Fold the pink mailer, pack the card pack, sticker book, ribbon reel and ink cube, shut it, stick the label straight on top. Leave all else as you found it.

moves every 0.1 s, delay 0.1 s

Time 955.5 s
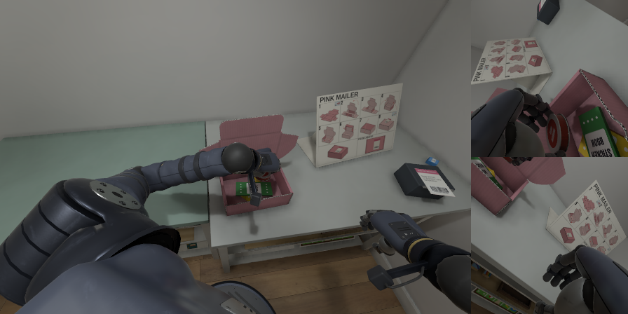C548 R587619287525596510493491599029t515525624i521569625m504569625r488570621l473572609e629543204 L523627341492592539404504472046t515483624i521420625m504425625r488429621l473427609e427609318 E536548

L499540500
L499533500
L500525500t501476495i498518497m501507498
L500515499t500489498i499508499m501503499
Lt501500500i500499500m500499500
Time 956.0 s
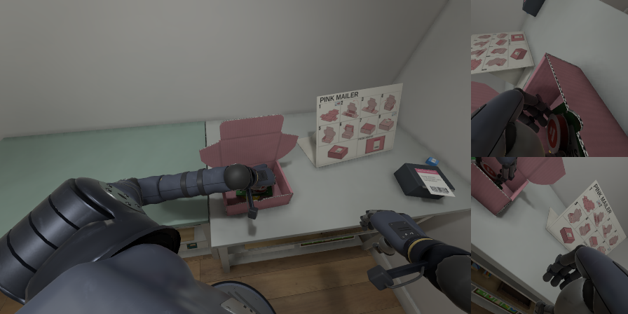C548 R587619287525596510493491599029t515525624i521569625m504569625r488570621l473572609e629543204 L523645341492591540404504472046t514484624i521420625m504425625r488429621l473427609e424612313 E536548

L499505500t501501500i500498500m500498501r500498500l500498500
Lt501502500i500497500m500497501r500496500l500496500
Lt500503500i500496500m501495501r500495500l500495500
Lt500510500i500491500m501488501r500487500l500487500
Lt501511500i500492500m501488500r500486500l500487500
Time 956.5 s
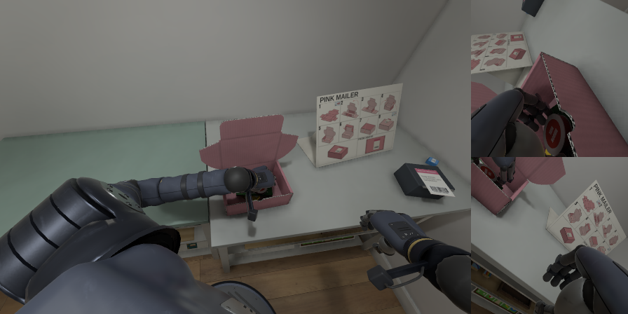C548 R587619287525596510493491599029t515525624i521569625m504569625r488570621l473572609e629543204 L523645341492591540404504472053t514487624i521416625m504421625r488426621l472423609e424612312 E536548

Lt501510500i500493500m500493500
Lt502506500m499499500
Lt502503500
Lt502499500i500503500
Lt502497500i500504500
Li500504500
Lt501497501i500501500m500501500
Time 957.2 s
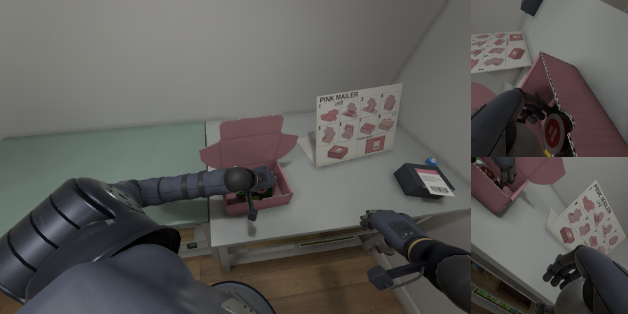C548 R587619287525596510493491599029t515525624i521569625m504569625r488570621l473572609e629543204 L522646341492591540404504472071t514496624i521409625m504412626r488412621l472410609e424613313 E536548

Lt502491500i500503500m500502499
L500490500t502485500i500506500m500504499
L500474500t502484500i500507501
L500459501t500506500i501500500m500498501
L500452500t500502500i500501500m500501501r500502500l500501500
L503459493497502499500t500494500i500509500m500510501r500510500l500509500
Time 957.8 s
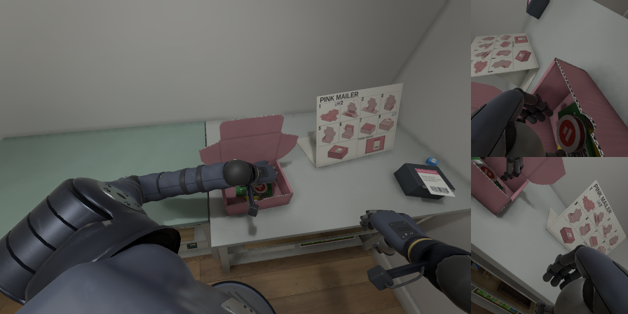C548 R587619286525596510493491599029t515525624i521569625m504569625r488570621l473572609e629543204 L522636341492592539404504472054t515484625i521415626m504415625r488412621l472410609e425610316 E536548

L507473485492503498500i500511500m500512500r500512500l500511500
L510482478490503496500t500490500i500511500m500513500r500512500l500511500
L511483475492503493500t500498500i500507500m500506500l500505500
L507487481495502494500t500498500i500506500m500504500r500505500l500505500
Lt500497499i500504499m500502499r500504500l500504500
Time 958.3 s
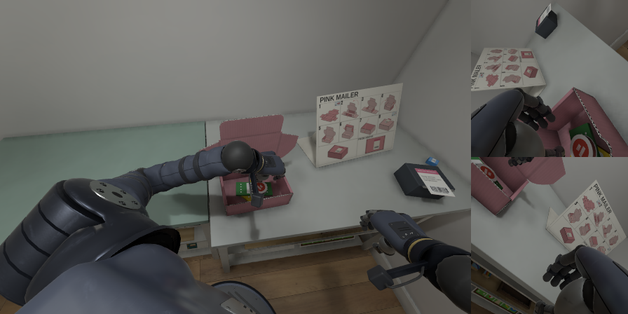C548 R587619286525596510493491599029t515525624i521569625m504569625r488570621l473572609e629543204 L526620332500596529403507476034t515477625i521428626m504429626r488426621l473424609e431610320 E536548

L501499499t499500500i500502500r500501500l500501500
Lt500499500r500501500l500502500
hold
B497500494
L499500500 B490500480
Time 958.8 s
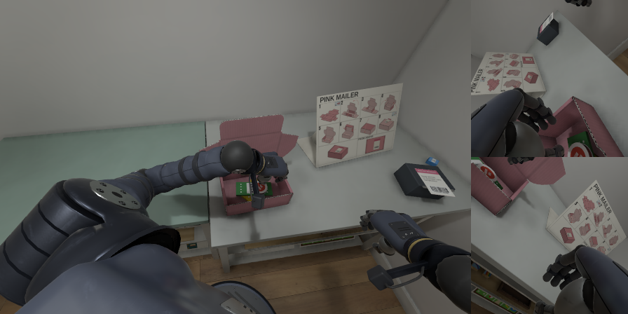C548 R587619286525596510493491599029t515525624i521569625m504569625r488570621l473572609e629543204 L527619330502596527403509476030t515476624i521431626m504431625r488429621l472428609e432610320 E536548

R500499498 B482501465
L500498496 B475501456
R500499496 B470501451
L500499499500501500500 B467501447
B468501446
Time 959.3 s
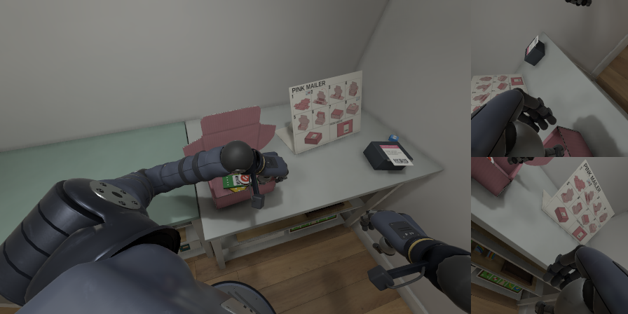C548 R587619286525596510493491599029t515525624i521569625m504569625r488570621l473572609e629543204 L527619330502596527403509476029t515476624i521431626m504431625r488430621l472428609e432610320 E536548

B472500452
R500500500 B478500462
B486499475
L499502502 B495499490
R499501504 L498502503 B504499494
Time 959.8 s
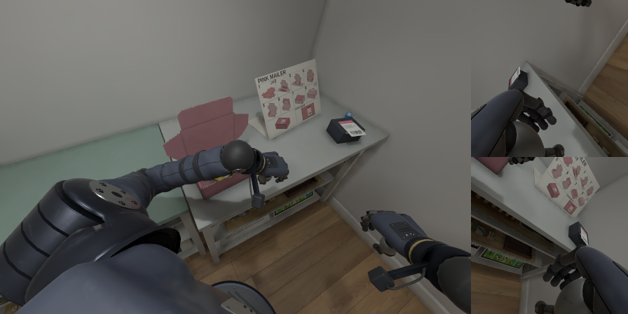C548 R587619287525596511493491599029t515525624i521569625m504569625r488570621l473572609e630543205 L528619330502596527403509477029t515476624i521431626m504431625r488430621l472428609e432610321 E536548

B514499485
B524498470
R504501500 L504500500 B534497457
B542497450
L503501501 B550496446
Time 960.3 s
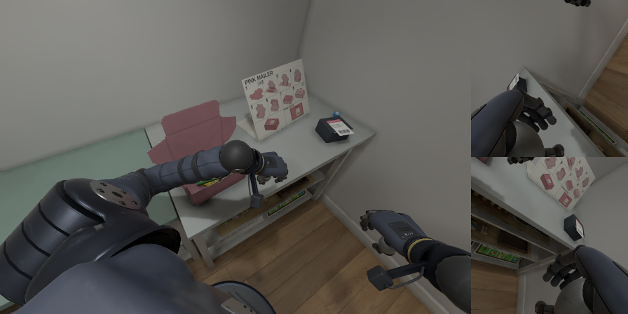C548 R587618286526596510493491599029t515525624i521569625m504569625r488570621l473572609e630543204 L528619330503596527403509477029t515476624i521431626m504431625r488430621l472428609e433610320 E536548

B556495439
B562495435
L502500500 B566495433
B568494431
B568494430
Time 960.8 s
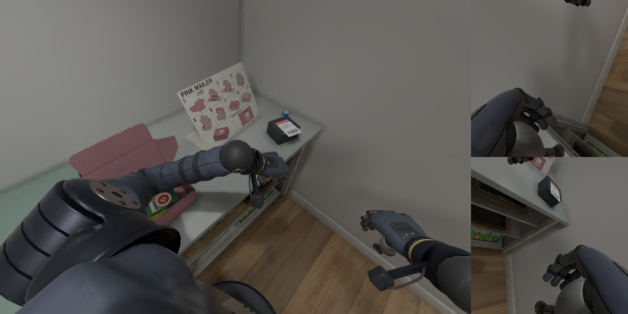C548 R587618286525596510493491599029t515525624i521569625m504569625r488570621l473572609e630543204 L528619330502596527403509477029t515476624i521431626m504431625r488430621l472428609e432610320 E536548

B566495434
B563495437
B560495440
B554496447
B547497455
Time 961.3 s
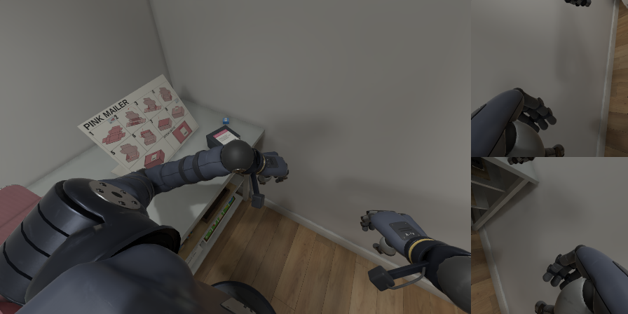C548 R587619286525596510493491599029t515525624i521569625m504569625r488570621l473572609e630543203 L528619330502596526403508477029t515476624i521431626m504431625r488430621l472428609e432610320 E536548

B538497463
B529498471
B519498483
R497499499 L497499499 B509499494
B502499501
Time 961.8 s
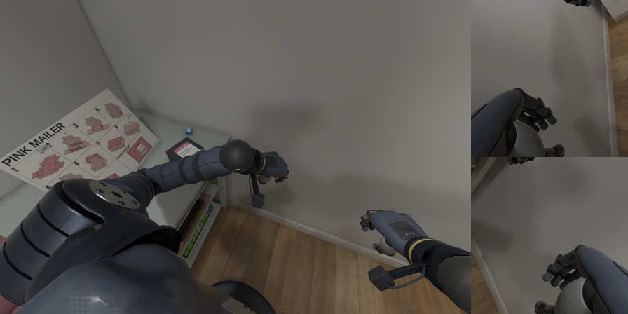C548 R587619286525596510493491599029t515525624i521569625m504569625r488570621l473572609e629543203 L527619330502596526403508477029t515476624i521431626m504431625r488430621l472428609e431610320 E536548

B500499505
B500499510
B500499517
B500499523
L499500500500499500500 B500499529
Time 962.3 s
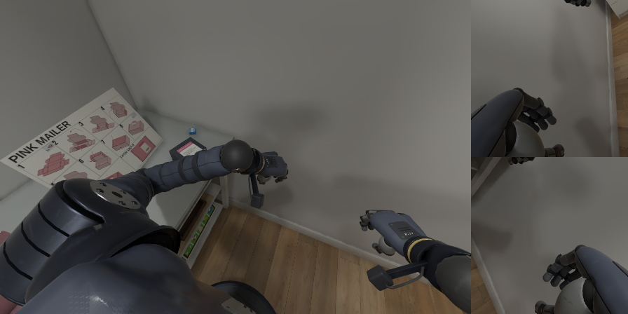C548 R586619287525596510493491599029t515525624i521569625m504569625r488570621l473572609e629543204 L527619330502596527403508477029t515476624i521431626m504431625r488430621l472428609e431610320 E536548

B500499535
R499499500 B500499540
B501499545
R500500501 B501499550
L499500501 B501499556
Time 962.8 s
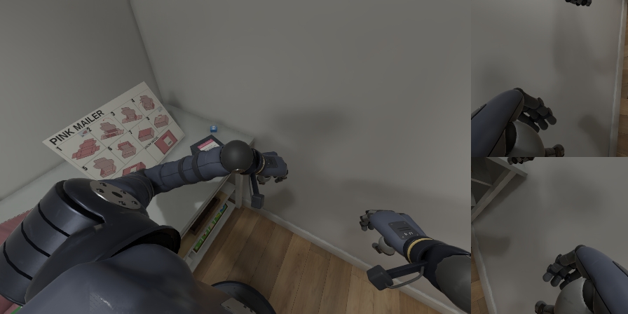C548 R586619287525596510493491599029t515525624i521569625m504569625r488570621l473572609e629543205 L527619330502596527403508476029t515476624i521431626m504431625r488430621l472428609e432610320 E536548

B501499560
B501499564
B501499568
B502499571
B502498574
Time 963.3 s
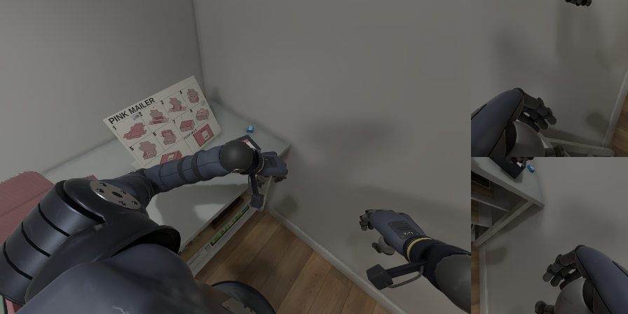C548 R586619287525596510493491599029t515525624i521569625m504569625r488570621l473572609e629543205 L527619330502596527403508476029t515476624i521431626m504431625r488430621l472428609e431610320 E536548

B502498578
B502498580
R499499500 B502498582
B501498583
B501498584
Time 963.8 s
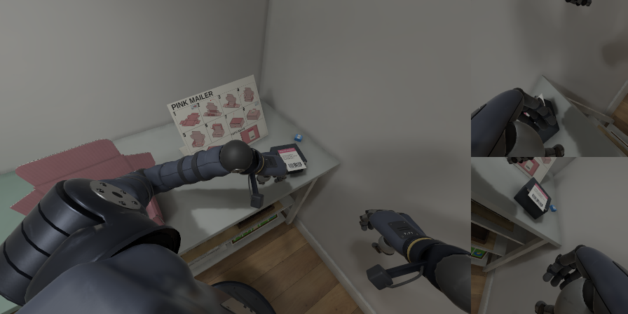C548 R586619287525596510493491599029t515525624i521569625m504569625r488570621l473572609e629543205 L527619330502596527403508476029t515476624i521431626m504431625r488430621l472428609e431610320 E536548

R499500500 B502498585
B502498586
B502498586
L499500500 B502498585
B502498585
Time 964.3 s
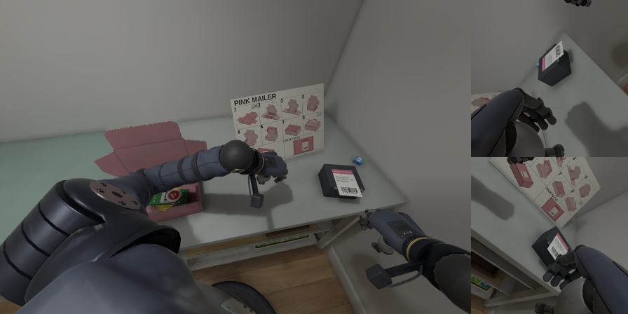C548 R586619287525596510493491599029t515525624i521569625m504569625r488570621l473572609e629543205 L527619330502596527403508476029t515476624i521431626m504431625r488430621l472428609e431610320 E536548

B502498584
B502498581
B502498579
B502498576
B502498573
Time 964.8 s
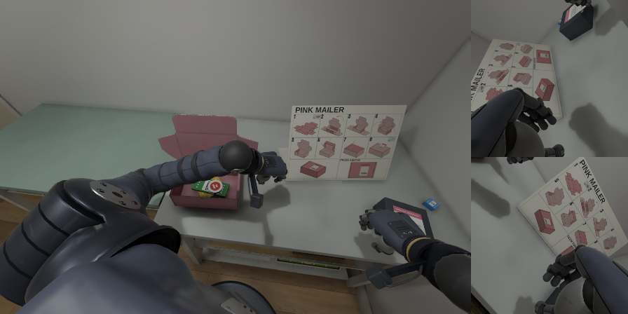C548 R586619287525596510493491599029t515525624i521569625m504569625r488570621l473572609e629543205 L527619330502596527403508476029t515476624i521431626m504431625r488430621l472428609e431610320 E536548

B503498569
B503497565
R501500499 L501500500 B503497563
B503497559
B503497554
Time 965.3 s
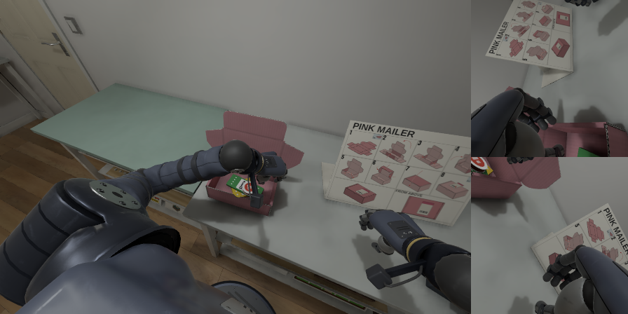C548 R586619287525596510493491599029t515525624i521569625m504569625r488570621l473572609e629543205 L527619330502596527403508476029t515476624i521431626m504431625r488430621l472428609e431610320 E536548

B502497549
B502497544
L501500499 B502497538
B502497533
B502497528
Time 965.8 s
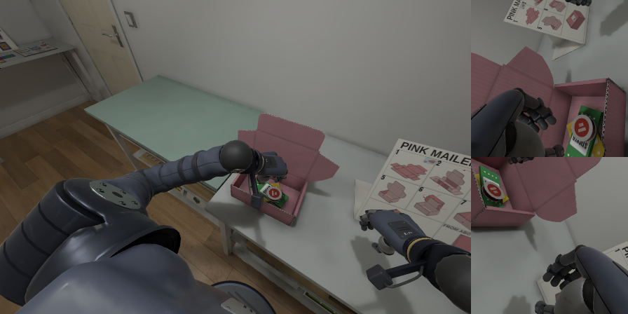C548 R586619287525596510493491599029t515525624i521569625m504569625r488570621l473572609e630543205 L527619330502596527403509476029t515476624i521431626m504431625r488430621l472428609e432610320 E536548

B501497522
R501500499 B501497516
L500499499 B501497509
hold
L501500500
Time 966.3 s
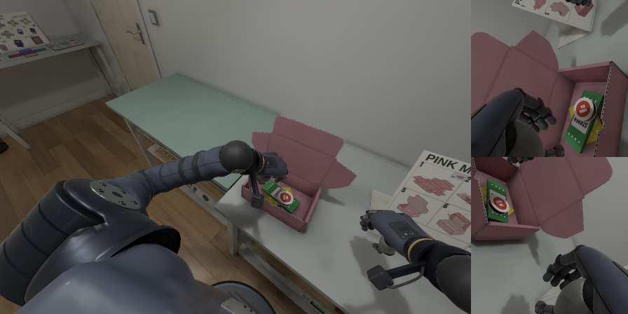C548 R587619286525596510493491599029t515525624i521569625m504569625r488570621l473572609e630543204 L527619330502596527403509476029t515476624i521431626m504431625r488430621l472428609e432610320 E536548

hold
hold
hold
B500500500 E494501
E472505
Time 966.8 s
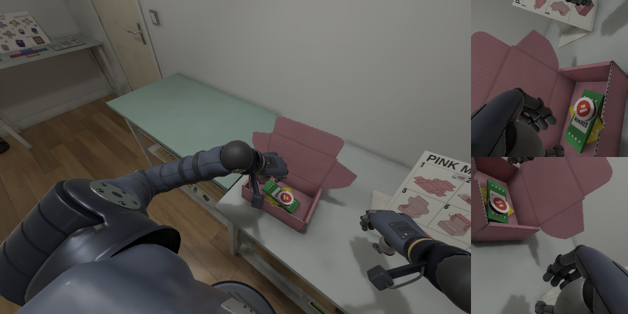C548 R587619287525596510493491599029t515525624i521569625m504569625r488570621l473572609e630543204 L527619330502596527403508476029t515476624i521431626m504431625r488430621l472428609e432610320 E536548

E440511
E407517
E383521
E376522
E386521
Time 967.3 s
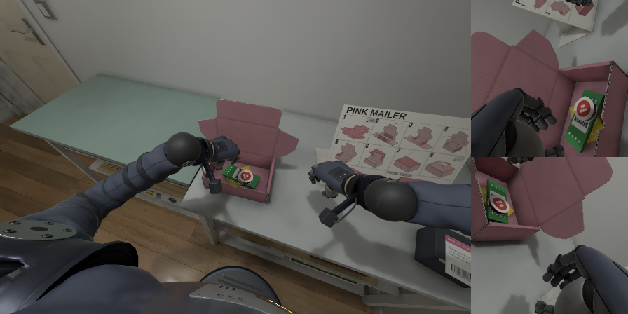C553 R556617318519596520454491588029t515525624i521569625m504569625r488570621l473572609e628541259 L484618334491596525421508440029t515476624i521431626m504431625r488430621l472428609e401608287 E512552

E412516
E447510
hold
hold
hold
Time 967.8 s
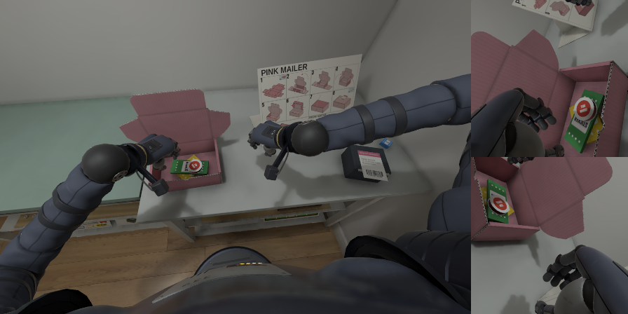C557 R520616333510596525425491565029t515525624i521569625m504569625r488570621l473572609e608540306 L447616322482596520449508415029t515476624i521431626m504431625r488430621l472428609e387607247 E491556

hold
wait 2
R519501505495506499500t500494500i500506500m500505500r500506500l500505500e513501488 L487497500497497494500
R538502511490512498500t500487500i500512500m500512500r500512500l500511500e527504475 L473494499495494487500
R546502512490515499500i500511500l500510500e529504470 L468493498495492484500
R547503511493517499500l500506500 L468493497497492485500
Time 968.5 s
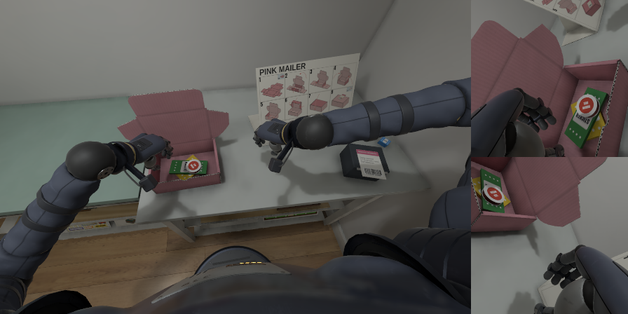C557 R530616336514598515432499573046t515517624i521577625m504578625r488578621l473580609e617541298 L440615322493599515455510411029t515476624i521431626m504431625r488430621l472428609e381603239 E491556

R547503512498518499500e522512471 L467493498499491486500
R547504512501519498500 L467494498501489487500
R546504511503519498500 L468494497503487488500
R545503510505518498500 L468494497503486489500
R544503510506518498500 L471494499502487489500e503500474
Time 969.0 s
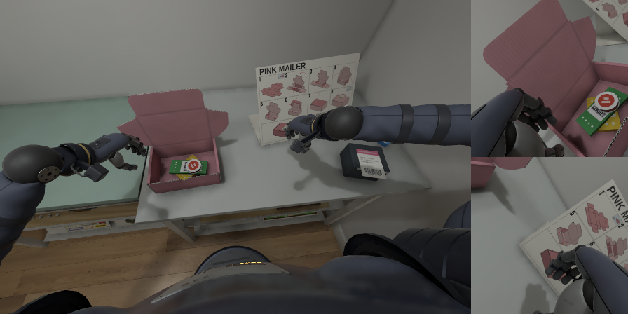C557 R553618342519598508458501591054t515512624i521581625m504581625r488582621l473584609e626546285 L424611320514598516475519405029t515476624i521431626m504431625r488430621l472428609e375597224 E491556

R545503510506518498500 L474494501501488487500e506504482
R547503512504518498500 L477495504500489486500
R549504512501519499500 L480494506500489486500
R549504513500519499500 L484493508499489486500
R550503513500519499500 L487494509499490486500
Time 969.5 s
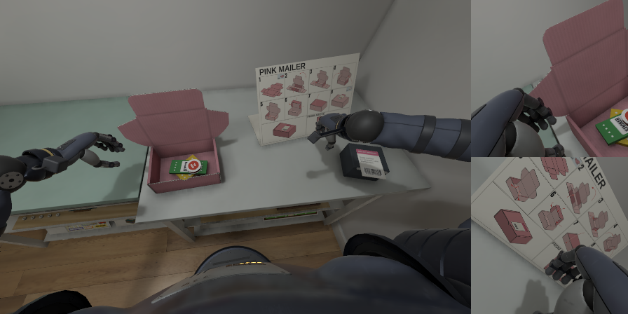C557 R579620348524597508492494599054t515512624i521581625m504581625r488582621l473584609e632549273 L411608322533591523503523403029t515476624i521431626m504431625r488430621l472428609e378599215 E491556

R550503513499519499500 L489494511500490486500
R550503512499519500500 L490494511500489486500
R550504512500519500500 L492494512500489486500
R551503513500519499500 L493494512500490486500
R551503513499519499500 L494494513500490486500
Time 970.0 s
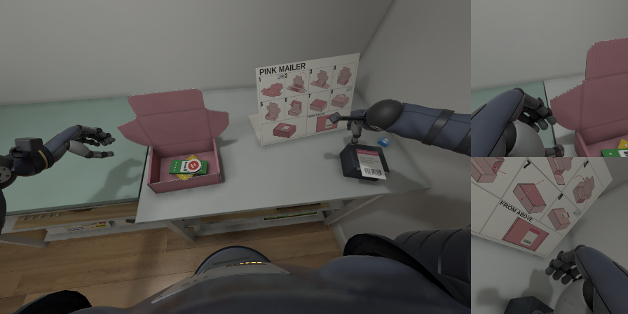C557 R607622354525597497528496596054t515512624i521581625m504581625r488582621l473584609e633550269 L406604328552580531528518406029t515476624i521431626m504431625r488430621l472428609e381604217 E491556

R550503513499519499500e498497510 L494494513500489486500
R550503513500519499500e497496513 L494494513499489486500
R550504513500519499500e495497516 L495494513499490486500
R551509512499519499500e492498520 L495494513500490486500
R550513512499519499500e490500524 L495495512500490487500
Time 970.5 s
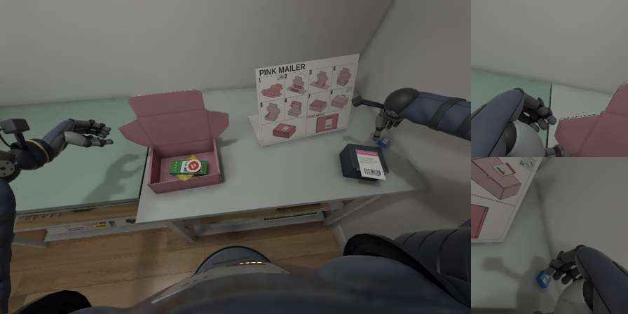C557 R635625361523596487560497580054t515512624i521581625m504581625r488582621l473584609e631550274 L403600336564564541549507413029t515476624i521431626m504431625r488430621l472428609e386609223 E491556

R549519512500518500500e486504530 L497497507500493492500
R544523511500516499500e483507532 L499499502
R526515507500510499500
R508505503
hold
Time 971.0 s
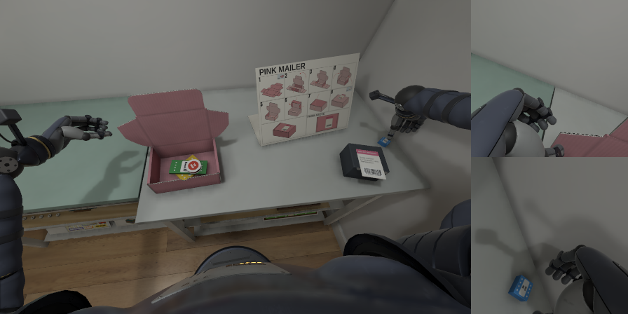C557 R658633366518596479581498558054t515512624i521581625m504581625r488582621l473584609e624551288 L402598339568556548558500419029t515476624i521431626m504431625r488430621l472428609e388612225 E491556

R499499499
hold
hold
R502520502500497500500
R503538504500494500500 L500500500
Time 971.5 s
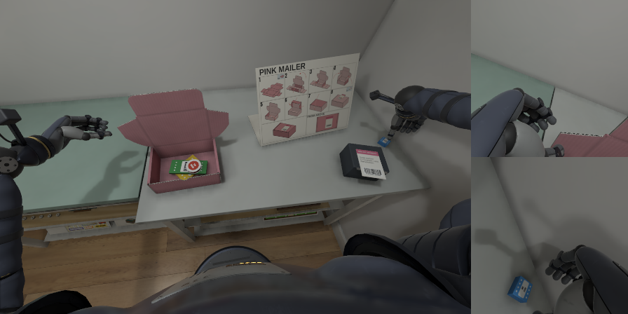C557 R658633366518596479581497558054t515512624i521581625m504581625r488582621l473584609e624551289 L402598339568556548558500418029t515476624i521431626m504431625r488430621l472428609e388612225 E491556

R502538503500494500500
R501527502
R500514500
hold
hold
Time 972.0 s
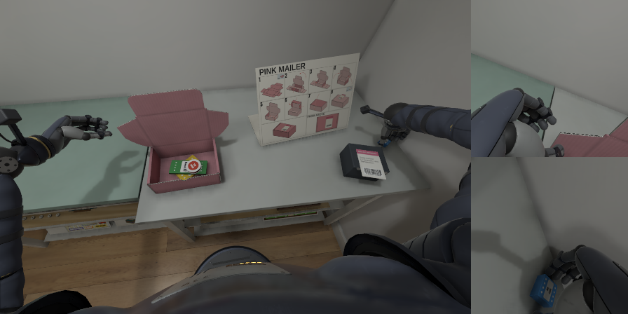C557 R659649367519596480577498564054t515512624i521581625m504581625r488582621l473584609e620558294 L402598339567556548558500418029t515476624i521431626m504431625r488430621l472428609e388612225 E491556

Rt500505500i500496500m500496500r500496500l500497500
Rt500513500i500488500m500488500r500488500l500489500
Ri500488500m500488500r500488500l500489500
R500500500t500511500i500488500m500488500r500488500l500490500
Rt500508500i500495500m500495500r500496500l500496500
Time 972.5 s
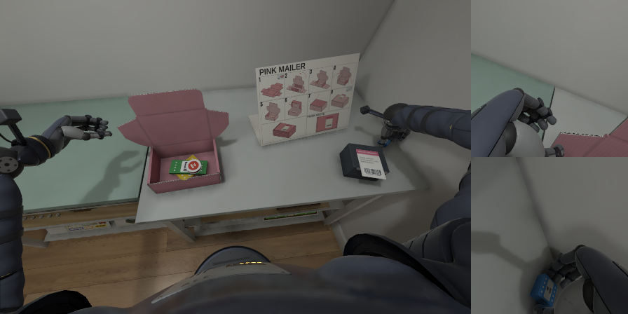C557 R659649367519596481577497564034t515522624i521572625m504571625r488571621l473574609e620558294 L402598339568556548558500418029t515476624i521431626m504431625r488430621l472428609e388612226 E491556

Rt500503499i500497499m500499499r500496500l500495500
Rt501517495i500491497m500497498
Rt503528490i500485495m500493497
Rt503531489i499483495m500491497
Rt503531489i499481495m500489497r500498500l500498500
